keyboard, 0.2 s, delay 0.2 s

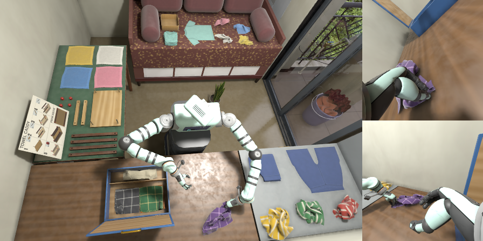R 177 1328 237, 70 71 9, 13 0 -99, 40, tips 13 13 104, 17 66 105, 4 66 105. L 489 1565 120, -1 100 -1, 88 2 47, 0, tips 12 -31 106, 16 -42 105, 3 -42 107. Base. Camera 1580, 8 89 45, 100 -9 0

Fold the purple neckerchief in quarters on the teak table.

L> a1 r8 w1 thumb 0 -1 -1
